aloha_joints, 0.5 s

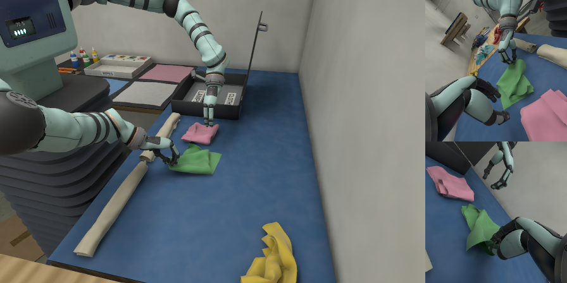R joints 62 27 -106 102 16 -77 130, 391 -1 40, 23 9 -97, 90 36 24, 0, tips 14 37 103, 17 47 105, 3 46 104. L joints 63 54 -86 84 131 -41 -53, 469 164 102, 0 -4 -100, -17 98 -4, 30, tips 13 -18 105, 18 -60 105, 3 -61 105. Torso joints 356. Base. Camera 662 -528 527, -21 79 -58, 97 25 0
[1.091, 0.949, -1.494, 1.466, 2.284, -0.711, -0.920, 0.38, 0.013, -0.018, 0.105, 0.018, -0.060, 0.105, 0.003, -0.061, 0.105, 1.074, 0.477, -1.845, 1.787, 0.279, -1.342, 2.261, 0.00, 0.014, 0.037, 0.103, 0.017, 0.047, 0.105, 0.003, 0.046, 0.104, 0.356, 0.000, 0.000, 0.000]

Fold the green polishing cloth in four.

[1.092, 0.949, -1.495, 1.466, 2.284, -0.711, -0.919, 0.38, 0.013, -0.017, 0.105, 0.018, -0.060, 0.105, 0.003, -0.061, 0.105, 1.092, 0.511, -1.870, 1.789, 0.235, -1.264, 2.240, 0.00, 0.015, 0.045, 0.100, 0.017, 0.040, 0.102, 0.003, 0.044, 0.103, 0.356, 0.000, 0.000, 0.000]
